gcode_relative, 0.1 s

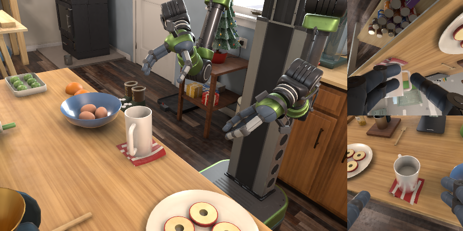R 568 32 214, 72 27 -64, 35 -94 0, 100, tips 0 -59 145, 12 58 146, -12 59 147. L 530 279 128, 57 -46 -68, 75 64 19, 13, tips 0 16 145, 12 -15 146, -12 -15 146. Camera 1063 663 532, -57 -66 -50, -78 63 6

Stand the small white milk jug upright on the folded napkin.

M2
